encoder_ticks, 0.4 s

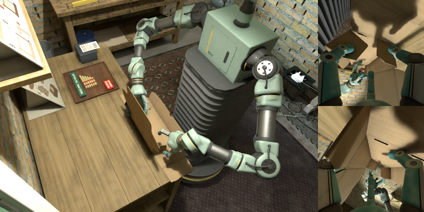R joints 40 51 -73 107 -108 26 52, 457 -90 855, 33 77 -54, -93 37 -3, 91, tips 0 -54 147, 47 27 147, -46 27 147. L joints 42 49 -58 114 99 -78 -55, 424 142 878, 6 -53 -84, 64 67 -37, 92, tips 0 54 147, 47 -26 147, -47 -27 147. Torso joints 421. Base. Camera 791 547 1860, -36 -49 -79, -86 51 7
2501,2625,1215,3270,816,2342,2640,91,0,-54,147,47,27,147,-46,27,147,2523,2611,1390,3344,3170,1155,1422,92,0,54,147,47,-26,147,-47,-27,147,421,0,0,2048

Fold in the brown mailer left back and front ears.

2489,2622,1212,3260,818,2328,2630,111,0,-52,146,79,34,142,-46,27,147,2517,2556,1357,3382,3090,1149,1524,91,0,53,147,45,-27,147,-46,-27,147,421,0,0,2048
